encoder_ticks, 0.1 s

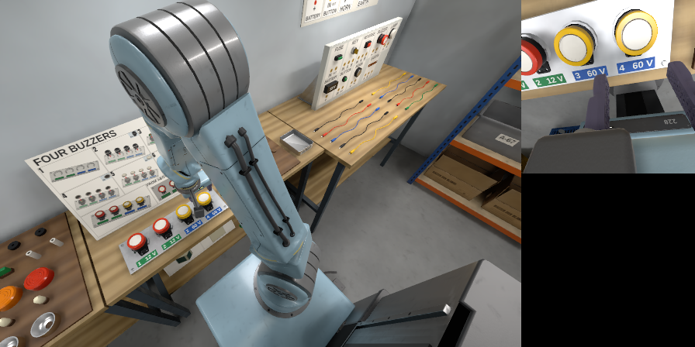R joints -28 17 -18 138 8 19 -6, 412 67 913, 18 0 -98, 1 -100 0, 54. Torso joints 484. Base. Camera -2 135 1467, 49 -41 -77, -65 -76 0
1733,2237,1839,3619,2138,2262,1975,54,484,0,0,2048

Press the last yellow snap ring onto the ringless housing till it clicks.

1644,2173,1786,3602,2028,2445,2020,72,484,0,0,2048
